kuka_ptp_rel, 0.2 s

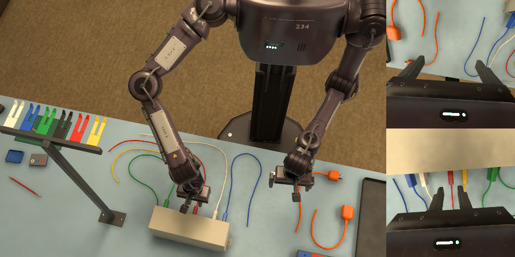R joints 60 41 -95 73 -55 -17 124, 501 -259 118, 9 -1 -100, -11 -99 0, 29. L joints 4 -2 -24 98 0 -103 24, 439 63 221, 0 0 -100, 0 -100 0, 110. Torso joints 928. Base. Camera 952 -91 1659, -43 -12 -89, -13 99 -7

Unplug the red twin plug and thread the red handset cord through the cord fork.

R: PTP_REL {A1 0.13, A2 -0.02, A3 -0.24, A4 0.00, A5 0.09, A6 0.11, A7 0.10}
